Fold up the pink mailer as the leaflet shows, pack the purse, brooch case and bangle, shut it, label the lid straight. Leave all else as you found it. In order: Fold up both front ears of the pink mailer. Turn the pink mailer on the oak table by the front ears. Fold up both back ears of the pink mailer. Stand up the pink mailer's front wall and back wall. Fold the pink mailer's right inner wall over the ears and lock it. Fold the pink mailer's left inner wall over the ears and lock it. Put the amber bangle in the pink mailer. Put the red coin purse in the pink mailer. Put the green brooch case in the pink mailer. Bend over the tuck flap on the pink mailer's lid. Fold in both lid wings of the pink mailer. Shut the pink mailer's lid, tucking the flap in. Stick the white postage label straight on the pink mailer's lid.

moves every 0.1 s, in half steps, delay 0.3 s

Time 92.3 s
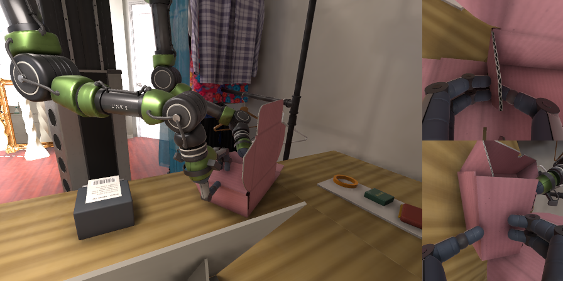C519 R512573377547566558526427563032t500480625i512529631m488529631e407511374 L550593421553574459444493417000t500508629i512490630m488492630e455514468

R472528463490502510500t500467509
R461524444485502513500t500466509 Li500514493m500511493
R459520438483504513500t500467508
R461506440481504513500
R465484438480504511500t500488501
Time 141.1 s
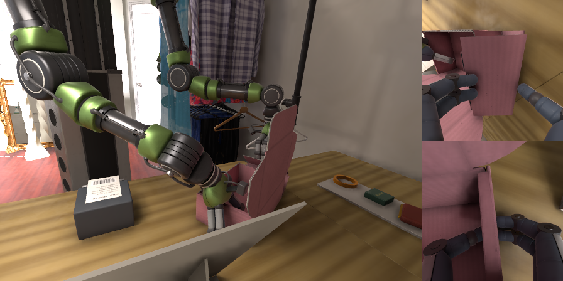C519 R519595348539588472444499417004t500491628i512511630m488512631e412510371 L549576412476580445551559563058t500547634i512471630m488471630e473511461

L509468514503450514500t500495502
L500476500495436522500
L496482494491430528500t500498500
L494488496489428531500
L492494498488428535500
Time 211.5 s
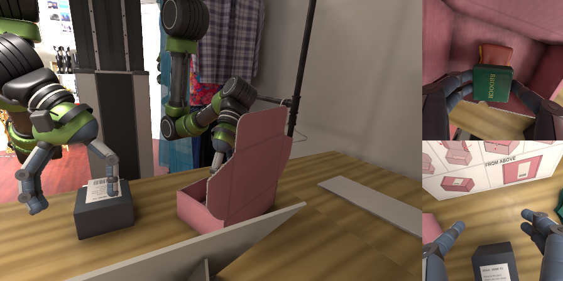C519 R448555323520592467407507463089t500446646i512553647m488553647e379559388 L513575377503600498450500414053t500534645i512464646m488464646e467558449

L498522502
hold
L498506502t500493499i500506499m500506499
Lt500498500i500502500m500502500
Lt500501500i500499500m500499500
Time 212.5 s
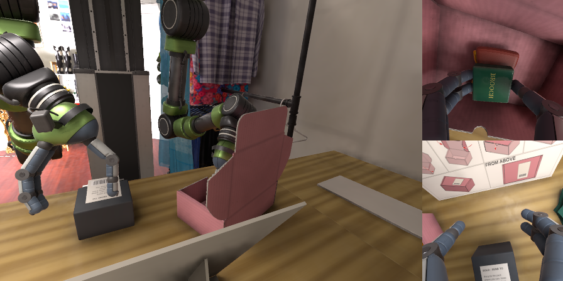C519 R448555323520592467407507463089t500446646i512553647m488553647e379559388 L514585376504600497449499414057t500536645i512462646m488463646e464557452

hold
hold
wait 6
L496464504
L494430506
L489402513
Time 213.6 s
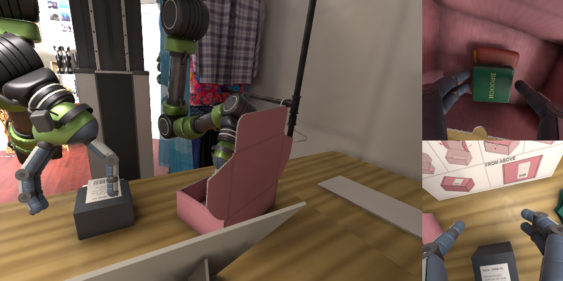C519 R448555323520592467407507463089t500446646i512553647m488553647e379559388 L514585377504600497449499414071t500544645i512456646m488457646e464557452

L485396521500498502500t500495500i500504500m500504500
L502418534497486516500t500487500i500512500m500512500
L524446547493470530500i500512500m500512500
L540470554490460544500t500498500i500502500m500502500
L546482554486454551500t500495499i500505499m500505499
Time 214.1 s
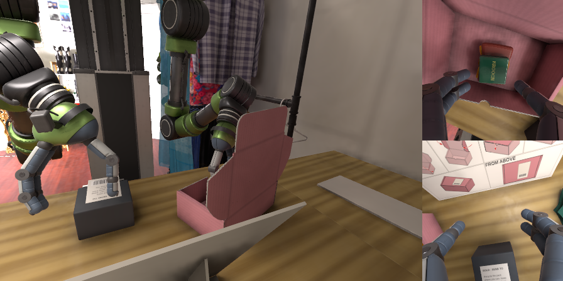C519 R448555323520592467407507463089t500446646i512553647m488553647e379559388 L513571378504600496449499414067t500542645i512458646m488458646e467558449

L546486552486452553500t500499500i500501500m500501500
L542488550486452553500t500495500i500505500m500505500
L542488548486452553500t500499501i500502501m500502501
L540490548486452551500t500498500i500502500m500502500
L542490548486452553500t500501500
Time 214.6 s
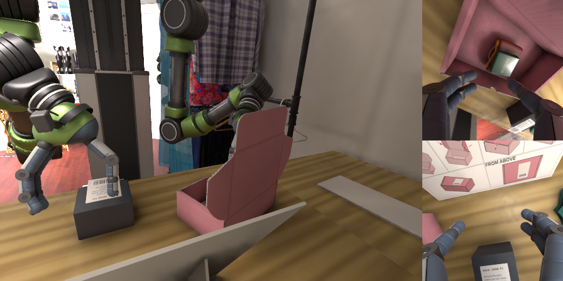C519 R448555323520592467407507463089t500446646i512553647m488553647e379559388 L520565388476596486478480405048t500532645i512467646m488468646e468558443

L542490550486452553500t500501500
L547488556486452553500
L547488556486454549500
L534490545490466535500
L519494527495480520500
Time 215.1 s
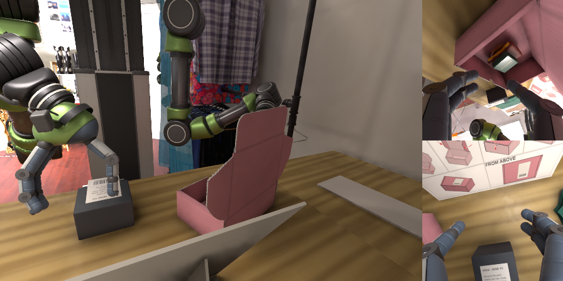C519 R448555323520592467407507463089t500446646i512553647m488553647e379559388 L527563397452580464519470407044t500531645i512470646m488470646e472559439

hold
hold
hold
hold
R498496502 L498496500
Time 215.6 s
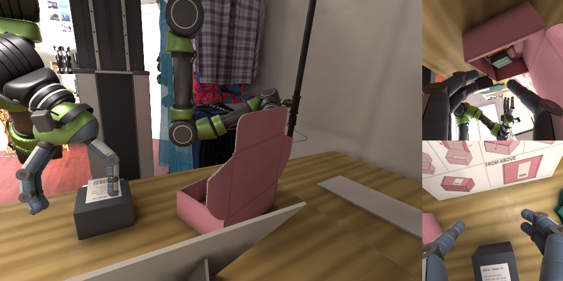C519 R448555323520592467407507463089t500446646i512553647m488553647e379559388 L533561403445568451541470414045t500532645i512470646m488470646e475559439

R498488502e500490500 L498486500e500490500
R498472502e500474500 L498472500e500474500
R498456502e500458500 L498456502e500458500
R498442502e502448496 L498442502e502448500
R498432502e506444492 L498432502e504444500
R498432500e506442494 L498432502e504444500
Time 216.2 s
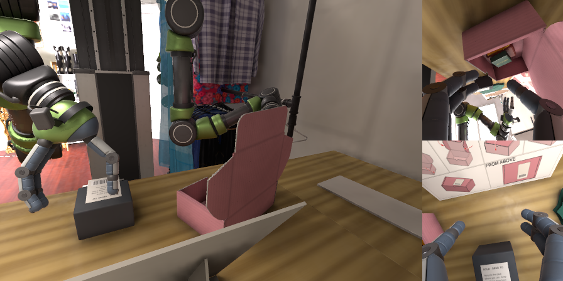C519 R448553323520592467407507463089t500446646i512553647m488553647e380558387 L533560403445568451541471414045t500532645i512470646m488470646e476558439

R498436500e504442496 L498436502e502442500
R498440500e500442500 L498440502e500442500
R498442502e500442502 L498442502e500442500
R498442502e500442500 L498442500e500442500
R498442502e500442500 L498442500e500442500
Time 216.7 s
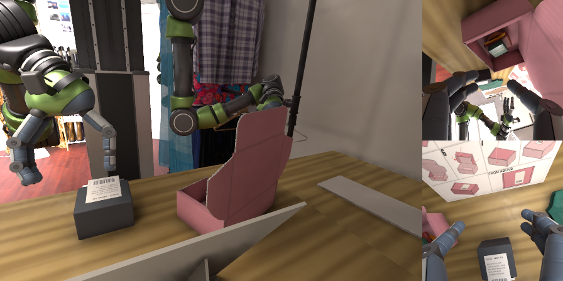C519 R448541323520592467407507463089t500446646i512553647m488553647e380547386 L533548403445568451541471414045t500532645i512470646m488470646e476547439

R498444502e498442502 L498442500e498442500
R498442502e498442502 L498442502e500442500
R498440502e500442500 L498440502e500442500
R498440502e500442500 L498440502e500442500
R498442502e500442500 L498442502e500442500
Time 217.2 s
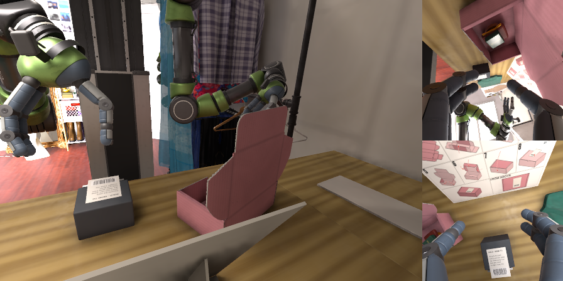C519 R448530323520592467407507463089t500446646i512553647m488553647e380536386 L533536403445568451541471414045t500532645i512470646m488470646e476536439

R496450502e496442506 L498448502e496442500
R496462502e492448508 L498460502e494448500
R496476500
hold
hold
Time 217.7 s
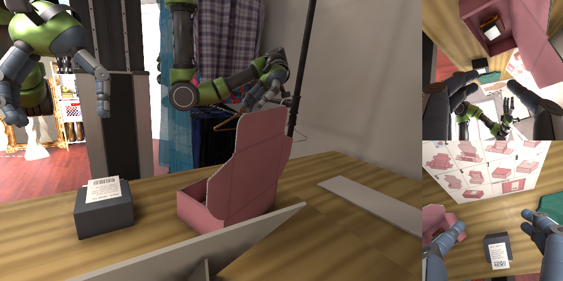C519 R448519323520592467407507463089t500446646i512553647m488553647e380524387 L533525403445568451541471414045t500532645i512470646m488470646e476524439

hold
hold
R498498502
L500498500 B499499500
L502498496 B498499501
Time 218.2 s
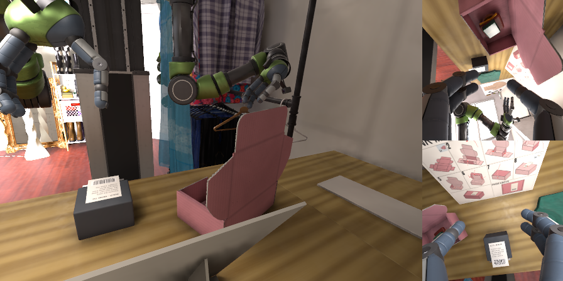C519 R448516323520592467407507463089t500446646i512553647m488553647e379520388 L533523403445568451541471414045t500532645i512470646m488470646e475520439

L504498494 B497498502
L506498492498502500500 B496497503
R498498502 L510498490 B495496504
L511496485 B495495504
L513496481500502500500 B494495505
L515498477 B493494506
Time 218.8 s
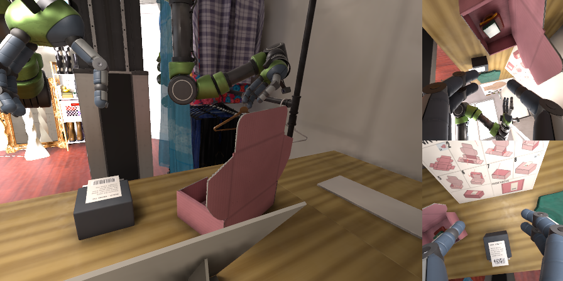C519 R448516324520592467407507463089t500446646i512553647m488553647e378520388 L533523403445568451542471414045t500532645i512470646m488470646e475520440

L519498477500504500500 B492493506
L521498475500504498500 B491493506
L523498473500504498500 B490493507
L525498471500504498500 B490492508
L527498469500504500500 B489491508
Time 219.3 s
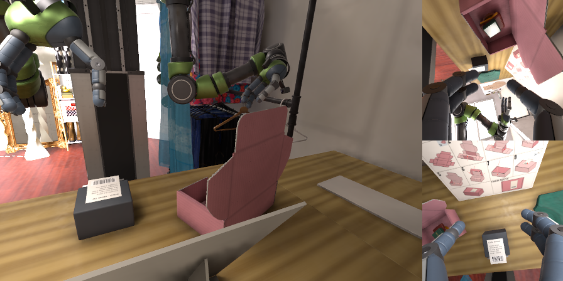C519 R446516326521592468408507461089t500446646i512553647m488553647e375520389 L532523403445567450542471414045t500532645i512470646m488470646e474520443

L526498465500504500500 B488491508
L528498463500504500500 B488490509
L530498463500504500500 B488490510
L532498463500504498500 B488490510
L532498461500506498500 B487490509
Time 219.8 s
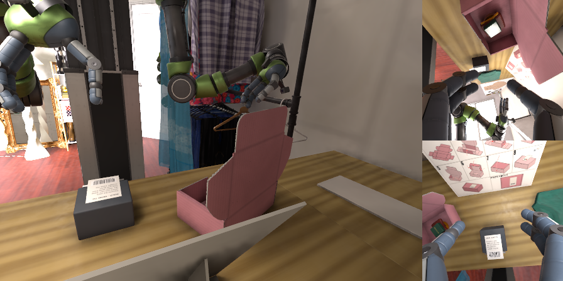C519 R442516330521592468409507458089t500446646i512553647m488553647e370520391 L532523404445568451542471414045t500532645i512470646m488470646e474520447

L534498460 B487489509
L532498461500506500500 B487489510
L532498461 B487489510
L532498459500504500500 B487489510
L534498458498504500500 B487489510
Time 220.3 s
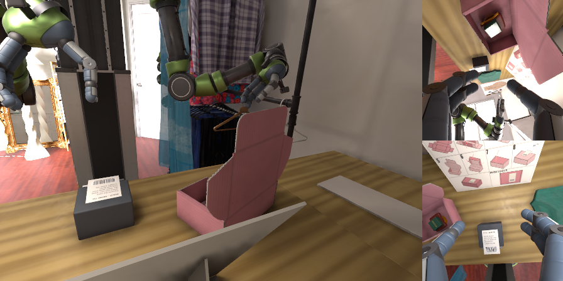C519 R438516335523592469411507455089t500446646i512553647m488553647e363520393 L532523404446568451541471414045t500532645i512470646m488470646e473518451

L534498458498506500500 B487489510
L534498460 B487490510
L532496461500506498500 B487490510
L532498461 B487490509
L530498463500504498500 B488490509
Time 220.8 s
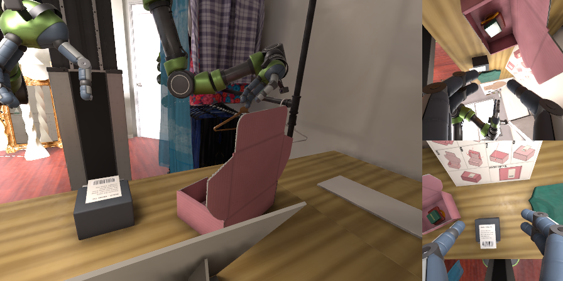C519 R433516339524592470413507452089t500446646i512553647m488553647e356520394 L531523404445567450542471414045t500532645i512470646m488470646e473516455

L528498463500504498500 B489491508
L528498465500504500500 B489491508
L527498467500504500500 B489492508
L525498471500504500500 B490492508
L523496473 B491493507
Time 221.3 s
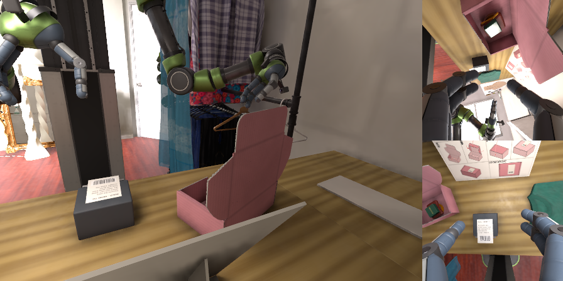C519 R428516343525592471414507449089t500446646i512553647m488553647e350520396 L532523404446568450542470414045t500532645i512470646m488470646e472514457

L521498473500504500500 B492493506
L519498475 B493494505
L517498477 B493494505
L515498479500502498500 B494495504
L511498483 B495496504
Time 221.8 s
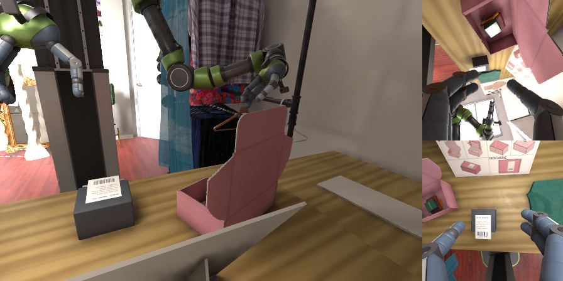C519 R424516346526592471416507446089t500446646i512553647m488553647e345520396 L532523404445568450542471414045t500532645i512470646m488470646e472511459

L509498488 B496497503
L508498490500502500500 B497498502
L506498494 B498498501
hold
L500498498
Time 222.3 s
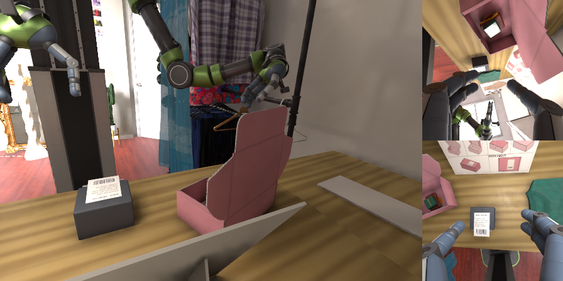C519 R422516348526592472417507445089t500446646i512553647m488553647e342520397 L532523404446568450542470414045t500532645i512470646m488470646e472509460

hold
hold
hold
R520520505500496496500t500502500i500497500m500497500 L506494498500498502500t500497500i500503500m500503500
R546544510500492492500t500510500i500488500m500489500 L518490495498494506500t500496500i500505500m500505500
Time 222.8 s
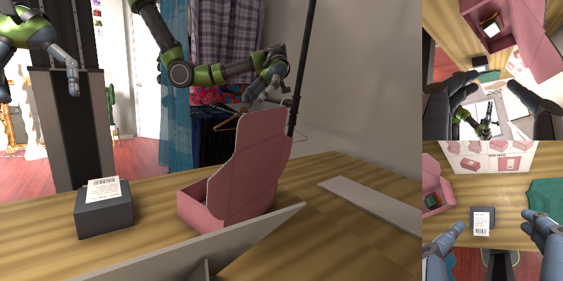C519 R422516348526592472417507445089t500446646i512553647m488553647e341520397 L532523403445568451541471414045t500532645i512470646m488470646e472508459

R567564513498488490500t500511500i500488500m500488500 L526490491498492510500t500496500
R575572515497486488500t500511500i500488500m500488500 L529490487497490512500t500496500i500505500m500505500
R575574513497484488500t500511500i500488500m500488500 L527494483497488512500t500500501i500500501m500500501
R575574511497484486500t500511500i500488500m500488500 L527494479497488512500t500497500i500502500m500502500
R575574511497484486500t500512500i500488500m500488500 L525496479497488512500
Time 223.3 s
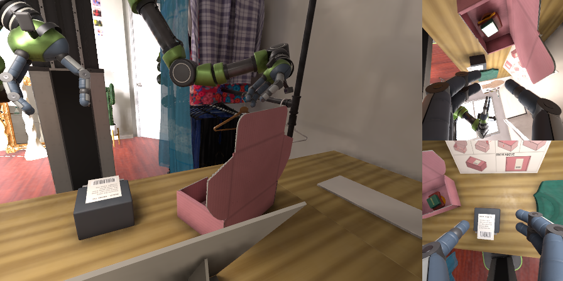C519 R429522349530591473419509442071t500455646i512543647m488543647e340520398 L535522402444565449545472415037t500528645i512474646m488474646e474507459

R574576509497484486500t500513500i500489500m500488500 L525498479497488512500t500496499i500503499m500503499
R574576509497484486500t500506498i500496499m500496499 L525498479497488512500t500499500i500501500m500501500
R574576509497484486500t500503499i500497500m500497500 L527500479497488512500t500497499i500503499m500503499
R575574511497484486500t500505498i500497499m500496499 L529500481497488512500t500501500i500499500m500499500
R577574511497484486500t500512497i500491498m500491498 L529500483496488510500t500500501i500500501m500500501
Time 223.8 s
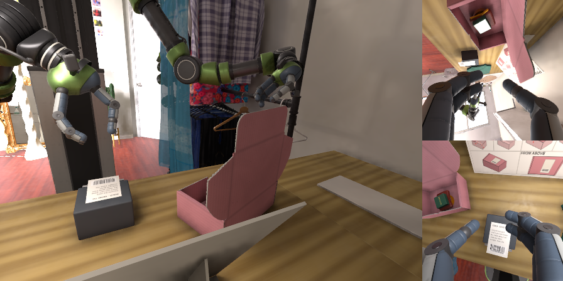C519 R445537352540588475427514433037t500472646i512526647m488526647e340520398 L541521398443559443554474420030t500524645i512477646m488477646e478504458

R577572513497486488500t500501500i500499500m500499500 L529500485498488510500t500501501i500499501m500499501
R577570515497486488500t500505499i500494499m500495499 L527502485498488510500
R577570519498488490500t500495502i500502501m500503501 L529502485496488510500
R579568518498488490500i500502501m500502501 L527504483497488512500
R579568520498488492500 L525506481497488512500
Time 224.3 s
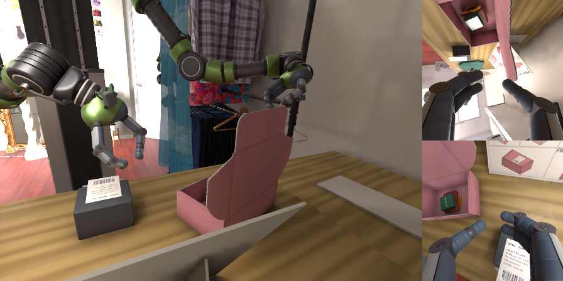C519 R461552354550584478436519426025t500479644i512521645m488521646e345520395 L548521394443553437562477425030t500524646i512477647m488477647e483501457

R579568520498490492500 L521508479497488512500
R579570516498490494500 L509510476497488512500
R573568513498492494500 L499512474496488510500
R550550508498494496500 L493508480496490508500
L494504490498494504500
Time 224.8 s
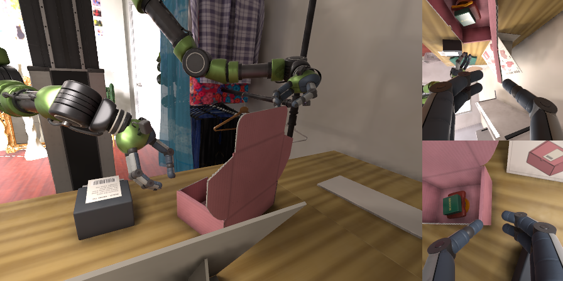C519 R477566358556581481443521421030t500476645i512523646m488523647e355519391 L553523391444547432569481430030t500524646i512477647m488477647e486497456

hold
hold
hold
hold
hold
